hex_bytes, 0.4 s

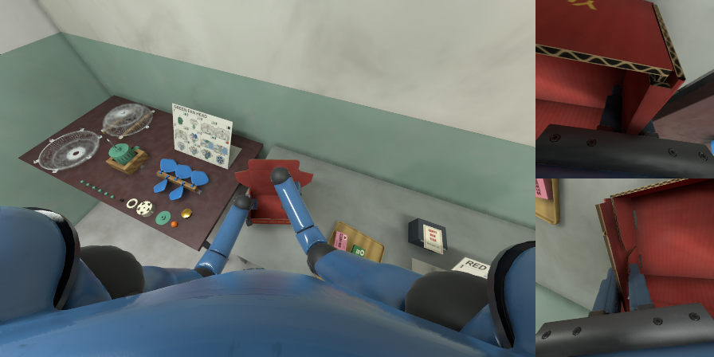R 136 784 387, 39 92 3, -92 39 3, 16. L -95 887 401, 4 91 40, -100 3 3, 13. Base. Camera 911, 0 84 54, 100 0 0

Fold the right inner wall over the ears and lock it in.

8007F27FA7EE803808745800800800800800800FFF800800800
